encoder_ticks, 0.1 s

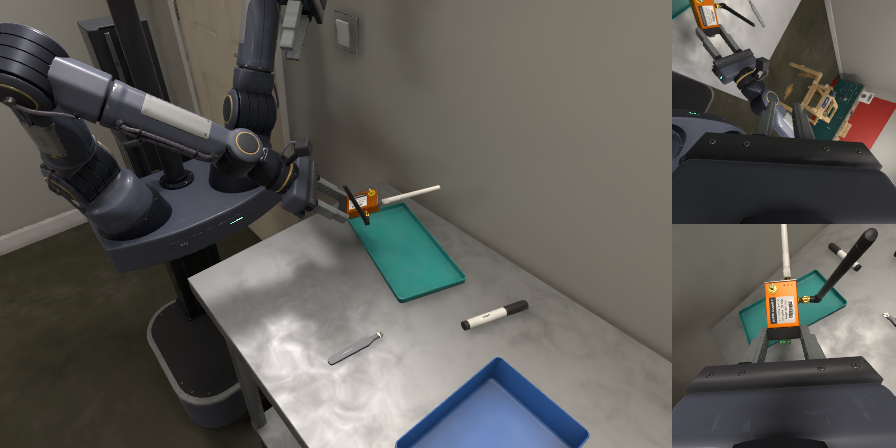R joints -20 40 23 106 82 -7 77, 469 166 130, 43 67 -61, 76 -63 -16, 44. L joints -12 -9 6 86 12 75 -132, 388 132 422, 39 -59 -70, 41 -57 71, 24. Torso joints 481. Camera 984 -245 643, -60 47 -65, 62 78 -2
1824,2506,2309,3255,2980,1964,2929,44,1915,1947,2114,3025,2182,2897,549,24,481

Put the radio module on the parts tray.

1752,2544,2321,3207,3081,1822,2940,35,1915,1947,2114,3024,2182,2898,549,24,481
